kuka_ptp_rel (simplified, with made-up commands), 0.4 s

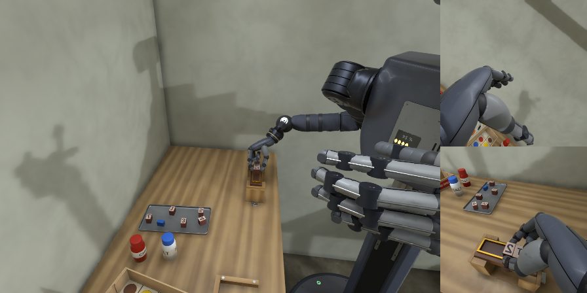R joints -57 -1 60 114 93 -51 -16, 134 -479 109, 44 41 -80, 69 -72 1, 13, tips 16 27 124, 16 64 126, 7 45 63, -10 43 56, -22 41 51. L joints 46 13 -7 116 63 -69 66, 534 37 589, -2 -99 -14, -98 5 -21, 96, tips 15 12 123, 21 -106 124, 4 -106 125, -13 -107 122, -28 -104 102. Torso joints 809. Base. Camera 786 127 737, -52 -68 -51, -79 61 -1

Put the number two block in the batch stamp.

R: PTP_REL {A1 -1.26, A2 0.93, A3 0.96, A4 3.67, A5 -1.82, A6 0.66, A7 5.90}
R: GRIP(25.8)
R: SET_thumb({thumb_x -0.2, thumb_y -10.5, thumb_z 0.2})
R: SET_index({index_x -0.2, index_y 12.8, index_z 0.3})
R: SET_middle({middle_x 0.0, middle_y -1.0, middle_z 5.1})
R: SET_ring({ring_x 0.2, ring_y -0.3, ring_z 3.4})
L: PTP_REL {A1 0.03, A2 -0.03, A3 -0.05, A4 -0.07, A5 -0.04, A6 0.02, A7 -0.02}
